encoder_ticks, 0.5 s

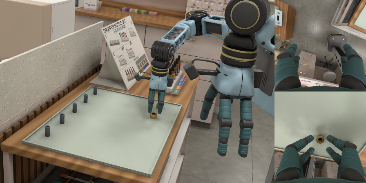R joints 86 64 -102 123 -100 78 -25, 386 -227 913, 0 0 -100, -8 -100 0, 32, tips 19 -24 131, 19 24 131, -19 24 131, -19 -24 131. L joints 156 86 -127 112 -75 115 -62, 357 404 1162, 0 0 -100, 0 -100 0, 112, tips 19 66 131, 19 -66 131, -19 -66 131, -19 66 131. Torso joints 729. Base. Camera 585 973 1459, -10 -92 -38, -99 6 10
3028,2781,887,3452,910,2937,1765,32,19,-24,131,19,24,131,-19,24,131,-19,-24,131,3819,3029,606,3326,1198,3357,1345,112,19,66,131,19,-66,131,-19,-66,131,-19,66,131,729,0,0,2048

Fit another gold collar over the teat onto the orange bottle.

2989,2765,867,3428,867,2897,1769,31,19,-24,131,19,24,131,-19,24,131,-19,-24,131,3820,3029,606,3326,1198,3357,1345,112,19,66,131,19,-66,131,-19,-66,131,-19,66,131,729,0,0,2048
